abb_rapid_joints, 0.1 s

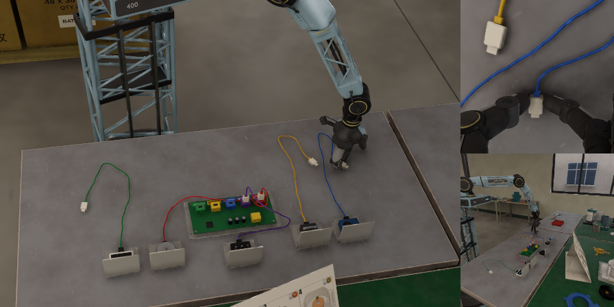R joints -31 80 14 74 -31 29 -57, 639 479 23, 2 0 -100, -47 88 -1, 15, tips 0 -21 175, 30 105 172, 0 17 176, -30 107 171. Torso joints 780. Camera 1680 -547 1569, -59 33 -74, 45 89 4
MoveAbsJ [-31.2,80.3,13.8,73.6,-30.8,29.1,-57.0], vmax, fine, tool0;
g_MoveTo 15.1;
Set_thumb [0.0,-21.4,174.8];
Set_index [30.3,105.4,172.0];
Set_middle [0.0,17.0,176.2];
Set_ring [-30.3,107.1,170.9];
Set_torso [779.9];

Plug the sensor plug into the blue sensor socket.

MoveAbsJ [-30.9,78.7,13.9,75.2,-30.7,29.1,-56.9], vmax, fine, tool0;
g_MoveTo 0.3;
Set_thumb [0.0,-16.2,173.7];
Set_index [30.3,108.6,169.8];
Set_middle [0.0,9.5,173.6];
Set_ring [-30.3,108.6,169.6];
